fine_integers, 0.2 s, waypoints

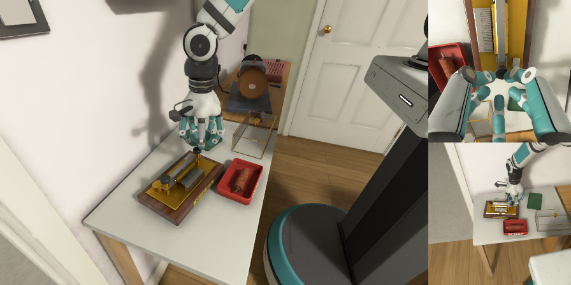R 599 165 115, 1 1 -100, 31 -95 -1, 32, tips 0 -24 147, 23 -7 147, 13 19 146, -15 19 147, -23 -8 146. Camera 446 606 443, 20 -78 -59, -96 -27 2
59864,16511,11460,-30889,-4967,-180,3202,0,-2388,14662,2306,-699,14668,1338,1944,14625,-1495,1948,14667,-2254,-790,14623

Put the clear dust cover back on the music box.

57136,12523,12375,-30406,-5436,-899,3182,0,-2322,14665,2309,-719,14678,1273,2021,14642,-1395,1948,14667,-2271,-757,14633
